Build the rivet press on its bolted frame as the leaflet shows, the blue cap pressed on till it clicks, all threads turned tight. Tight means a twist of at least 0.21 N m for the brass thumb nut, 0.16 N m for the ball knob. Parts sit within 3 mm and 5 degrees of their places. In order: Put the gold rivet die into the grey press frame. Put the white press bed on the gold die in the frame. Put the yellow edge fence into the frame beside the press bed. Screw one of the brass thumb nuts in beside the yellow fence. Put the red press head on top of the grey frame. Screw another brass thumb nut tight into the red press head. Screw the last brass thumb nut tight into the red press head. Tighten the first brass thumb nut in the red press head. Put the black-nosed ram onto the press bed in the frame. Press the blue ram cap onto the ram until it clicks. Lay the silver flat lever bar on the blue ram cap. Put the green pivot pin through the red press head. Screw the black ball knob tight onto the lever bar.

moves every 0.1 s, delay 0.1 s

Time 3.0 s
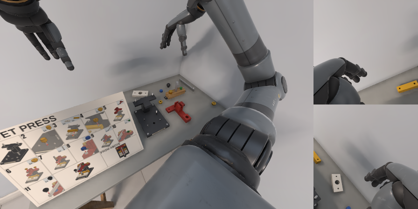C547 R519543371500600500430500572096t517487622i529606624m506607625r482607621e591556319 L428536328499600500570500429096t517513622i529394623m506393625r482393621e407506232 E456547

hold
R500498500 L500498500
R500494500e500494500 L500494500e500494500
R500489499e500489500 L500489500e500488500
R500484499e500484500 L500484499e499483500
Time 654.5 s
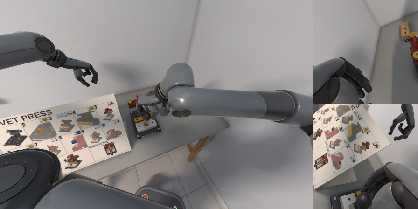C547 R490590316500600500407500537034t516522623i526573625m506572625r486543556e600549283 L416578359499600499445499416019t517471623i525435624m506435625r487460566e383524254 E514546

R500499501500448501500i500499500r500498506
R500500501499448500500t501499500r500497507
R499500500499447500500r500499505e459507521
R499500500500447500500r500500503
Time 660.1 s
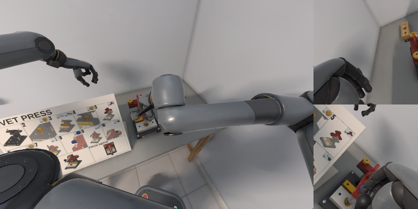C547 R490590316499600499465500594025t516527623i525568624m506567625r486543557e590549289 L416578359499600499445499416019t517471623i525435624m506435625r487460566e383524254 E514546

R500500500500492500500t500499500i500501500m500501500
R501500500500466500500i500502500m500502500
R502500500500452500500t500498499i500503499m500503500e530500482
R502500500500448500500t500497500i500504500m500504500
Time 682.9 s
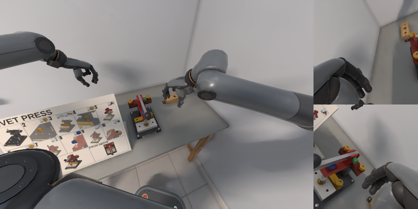C547 R518586334499600500434499575060t517508623i527585624m506585625r487540566e612551271 L416578359499600499445499416019t517471623i525435624m506435625r487460566e383524254 E514546

hold
hold
hold
hold
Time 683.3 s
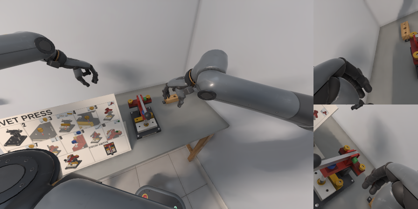C547 R518586334499600500434499575060t517508623i527585624m506585625r487540566e612551270 L416578359499600499445499416019t517471623i525435624m506435625r487460566e383524254 E514546

done
